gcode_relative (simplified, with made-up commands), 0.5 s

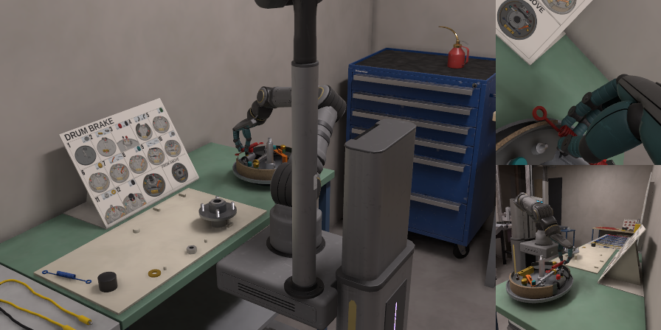R 483 -349 970, 0 0 -100, 100 -5 0, 7, tips 12 26 105, 20 46 105, 4 46 105. Base. Camera -655 1144 1689, 55 -74 -38, -81 -59 -3

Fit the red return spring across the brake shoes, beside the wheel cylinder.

G91 G1 X0.2 Y-14.0 Z-7.3 A0.1 B0.2 C2.6 S0.0
